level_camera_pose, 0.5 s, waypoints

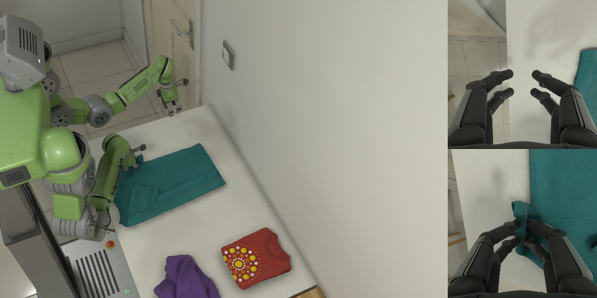R -304 1626 1164, 7 92 39, 40 33 -85, 0, tips 19 -7 147, 18 9 147, -18 6 148, -18 -10 147. L -149 1563 1406, 9 99 5, 43 0 -90, 30, tips 18 23 146, 18 -23 146, -18 -23 146, -18 23 147. Base. Camera 1658, 4 79 61, 100 -5 0
R424907541507592539540533415000t500500500i500500500m500500500r500500500 L463891602509599505543500410030t500500500i500500500m500500500r500500500 B500500500

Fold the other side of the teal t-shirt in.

R424906540507589544539538416000t500532479i500457468m500456466r500542469 L478893582503600501543500410029m500499500
